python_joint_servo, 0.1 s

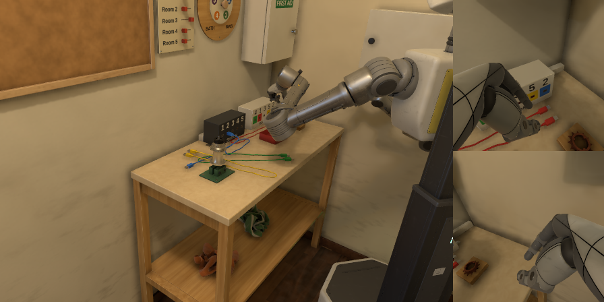R joints 28 8 -54 124 -16 -102 107, 545 40 992, 37 53 -77, 82 -57 0, 9, tips 16 32 134, 17 69 136, 6 47 80, -11 43 72. L joints 25 49 -23 112 31 -70 80, 689 319 970, 23 -44 -87, -88 -48 1, 11, tips 15 -31 134, 17 -70 135, 7 -48 80, -11 -44 71. Torso joints 760. Base. Camera -927 1029 1511, 87 -23 -43, -24 -97 5
right.servo_j([0.494, 0.145, -0.937, 2.165, -0.286, -1.786, 1.864])
right.gripper.move(0.009)
right.move_thumb(0.016, 0.032, 0.134)
right.move_index(0.017, 0.069, 0.136)
right.move_middle(0.006, 0.047, 0.080)
right.move_ring(-0.011, 0.043, 0.072)
left.servo_j([0.435, 0.850, -0.399, 1.951, 0.549, -1.225, 1.399])
left.gripper.move(0.011)
left.move_thumb(0.015, -0.031, 0.134)
left.move_index(0.017, -0.070, 0.135)
left.move_middle(0.007, -0.048, 0.080)
left.move_ring(-0.011, -0.044, 0.071)
torso.move(0.760)
base.move(0.000, 0.000, 0.000)

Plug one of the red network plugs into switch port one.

right.move_index(0.016, 0.068, 0.135)
right.move_middle(0.006, 0.047, 0.081)
right.move_ring(-0.011, 0.043, 0.071)
left.servo_j([0.361, 0.710, -0.393, 1.831, 0.360, -1.070, 1.481])
left.gripper.move(0.012)
left.move_index(0.016, -0.070, 0.135)
left.move_middle(0.007, -0.047, 0.080)
left.move_ring(-0.011, -0.043, 0.071)
